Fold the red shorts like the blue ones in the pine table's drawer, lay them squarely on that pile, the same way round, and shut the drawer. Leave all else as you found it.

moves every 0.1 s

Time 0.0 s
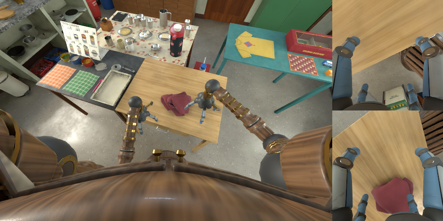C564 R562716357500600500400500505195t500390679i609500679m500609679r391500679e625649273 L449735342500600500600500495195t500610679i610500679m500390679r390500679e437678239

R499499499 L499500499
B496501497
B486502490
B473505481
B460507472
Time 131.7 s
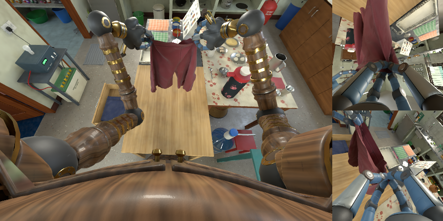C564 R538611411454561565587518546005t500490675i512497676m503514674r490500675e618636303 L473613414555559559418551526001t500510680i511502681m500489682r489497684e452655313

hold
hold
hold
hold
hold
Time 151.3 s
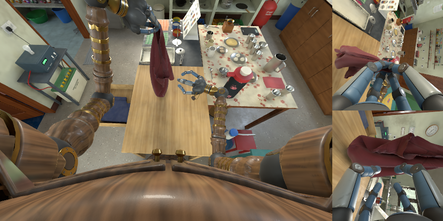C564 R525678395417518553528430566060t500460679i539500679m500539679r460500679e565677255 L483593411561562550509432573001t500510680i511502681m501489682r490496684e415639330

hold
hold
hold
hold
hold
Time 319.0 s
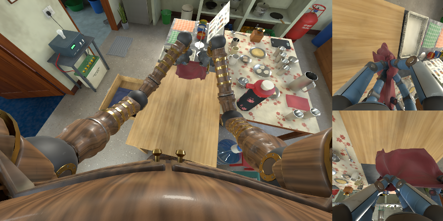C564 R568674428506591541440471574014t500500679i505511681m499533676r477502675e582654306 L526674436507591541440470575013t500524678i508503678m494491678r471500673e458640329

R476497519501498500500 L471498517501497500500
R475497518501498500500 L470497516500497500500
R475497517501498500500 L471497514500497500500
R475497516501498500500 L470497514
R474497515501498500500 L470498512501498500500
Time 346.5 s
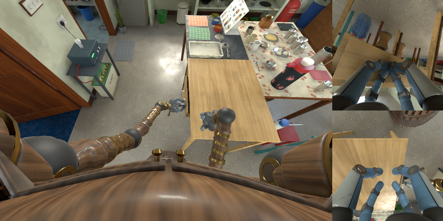C564 R569707324502597524433483573044t500468678i532500679m500531678r469500679e545673212 L539762391581550533443579522001t500513678i511502678m499492675r487502679e449670288

Lm501497501
hold
hold
L505499498
Lm500498501
hold
Lr504501497
hold
hold
Li497495499
hold
hold
hold
hold
hold
hold
hold
Lr505501498
hold
Lt500496498
Lm500498501
hold
hold
hold
hold
hold
hold
hold
hold
Lm499498501
Li497494499
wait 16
Lm499498501
hold
hold
hold
hold
hold
hold
Li497494499
hold
Lt500495498
hold
hold
hold
Lm499499501
hold
hold
Li497494499
hold
hold
hold
hold
hold
hold
Lm498499501
hold
hold
hold
L508499499
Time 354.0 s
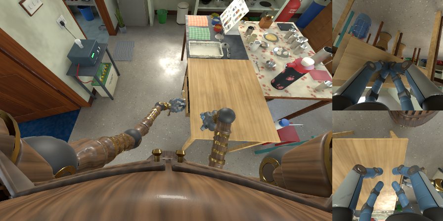C564 R569707324502597524433483573044t500468678i532500679m500531678r469500679e545673212 L539763391580550533442578522001t500513679i510501678m497492676r487503679e449670288

L511499499
L513499499
L514499498
L514499498i497494499m499499500r506502497
L514499499
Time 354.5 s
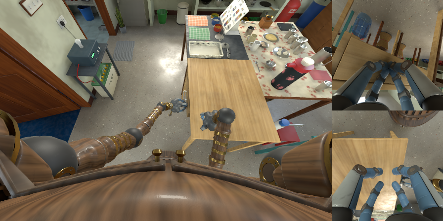C564 R569707324502597524433483573044t500468678i532500679m500531678r469500679e545673212 L543763391580550533442579522001t500513679i510501678m497491676r487503680e450670289

L513499499
L513498499
L512498499
L511498499
L509498499
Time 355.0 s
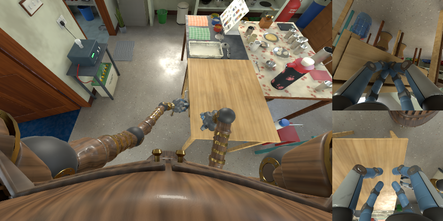C564 R569707324502597524433483573044t500468678i532500679m500531678r469500679e545673212 L547763391580550532442579522002t500513679i509501678m497491675r487503679e452669290

L510498499
hold
hold
Lm501498501
Li498493499
hold
hold
hold
hold
hold
hold
hold
hold
hold
Lm502498501
hold
hold
hold
hold
Lm502497501
hold
hold
hold
hold
hold
hold
hold
hold
hold
Lm503497501
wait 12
Lt500495498
hold
hold
hold
hold
hold
Lm504497501
hold
hold
L510498499
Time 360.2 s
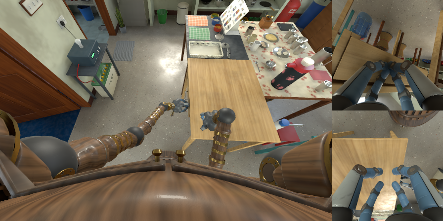C564 R569707324502597524433483573044t500468678i532500679m500531678r469500679e546673212 L547763391580550532442579522001t500513679i509502677m497492674r487504680e453669291

Lr506501498
Lm503497502
hold
L507498499r506501497
L500498498
L493497496
L487496495
L481494495t500498499i498496499m502498501r503502498
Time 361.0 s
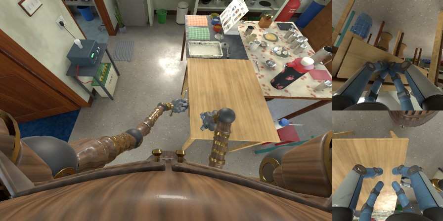C564 R568707324502597524433483573044t500468678i532500679m500531678r469500679e545673211 L543762390580550532442578523004t500512679i511497679m498488676r488502680e449670287

L478494493500499501500t500512501i512498501m502486502r489502501
L478492492499499503500t500528501i530498501m502469502r470502501
L478489488499499504500t500532500i533499500m501463501r463501501
L478486485499499505500t500525499i528501500m500474501r472500500
L478484481499499505500t500512499i515502500m500488500r487499499
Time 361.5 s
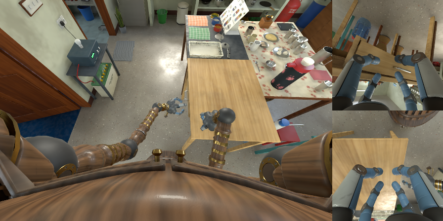C564 R569707324502597524433483573044t500468678i532500679m500531678r469500679e545673212 L532757384576555533437575520071t500544679i542495679m500453678r455504681e443675273

L479481479499498505500t500504499i506502500m500498500r497498499
L478481478499498505500t500499500i501502500m500501500r501498499
L479481478499499505500i499502500m500502500
L481482480498499505500m500502500r501499500
L482484482498499504500t500499500i498501500m500502500r501499500
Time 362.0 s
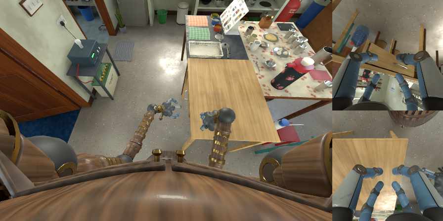C564 R569707325502597524433483573044t500468678i532500679m500531678r469500679e545673212 L520748373569564534429568516075t500547679i547498679m500452678r453502679e438678254

L482485482499499504500
L482485482499499504500t500499500i499501500r501499500
L483485483499499504500i499501500m500501501r501499500
L483485483499499505500
L484485483499500505500m500501500r501500500
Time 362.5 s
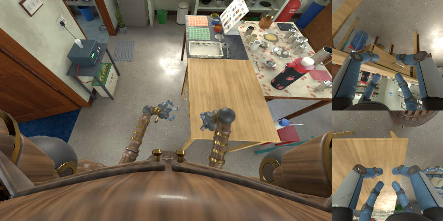C564 R569707325502597524433483573044t500468678i532500679m500531678r469500679e545673212 L509740364562570534423562513072t500545679i545499679m500454679r454500679e435678241

L484485483499500504500t500499500i499501500m500502500r501500500
L484486483499499504500
L485486483499499504500
L486486484499499504500
L486486484498499505500
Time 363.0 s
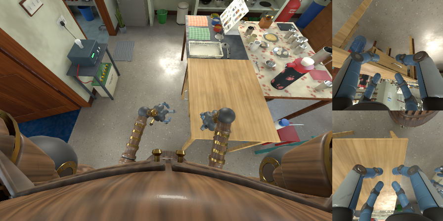C564 R569707325502597524433483573044t500468678i532500679m500531678r469500679e545673212 L501732355556576534418556511069t500545679i545500679m500455679r455500679e434676231

L486486484498499505500
L487486485499499504500
L487487484499499504500
L489489487499499504500
L495494492
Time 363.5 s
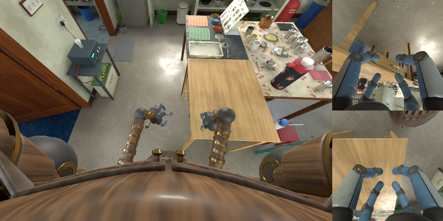C564 R569707325502597524433483573044t500468678i532500679m500531678r469500679e545673212 L493726348549581533413549508069t500545679i545500679m500455679r455500679e432675224

hold
L500500500
hold
hold
hold
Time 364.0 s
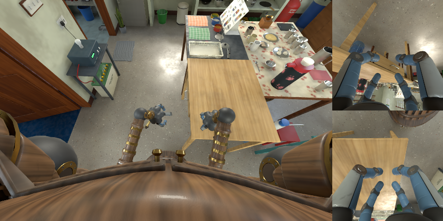C564 R569707325502597524433483573044t500468678i532500679m500531678r469500679e545673212 L493725347548581533413548507069t500545679i545500679m500455679r455500679e432675223

L500499498
L500500498
hold
hold
hold
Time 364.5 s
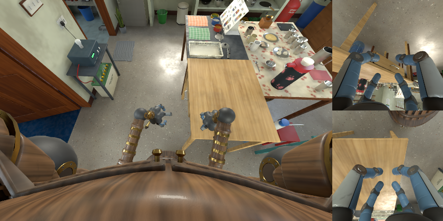C564 R569707325502597524433483573044t500468678i532500679m500531678r469500679e545673212 L493725347548581533413549507069t500545679i545500679m500455679r455500679e432675223

hold
hold
hold
hold
hold
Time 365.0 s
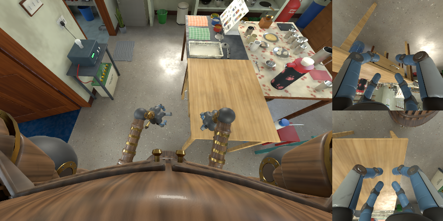C564 R569707325502597524433483573044t500468678i532500679m500531678r469500679e545673212 L493725347548581533413549507069t500545679i545500679m500455679r455500679e432675223

done
